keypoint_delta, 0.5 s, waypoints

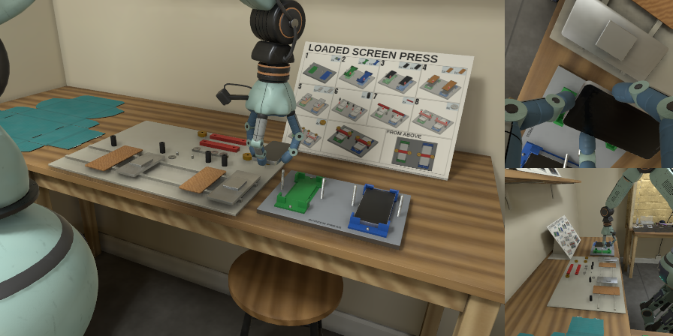R 37 320 743, -3 100 -4, 41 5 91, 47, tips 0 -24 145, 32 16 146, -32 16 147. Base. Camera 424, 1 42 91, 100 -3 0

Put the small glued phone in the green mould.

R559539478507501514496499488t500509497i475492491m526493491 B500500500
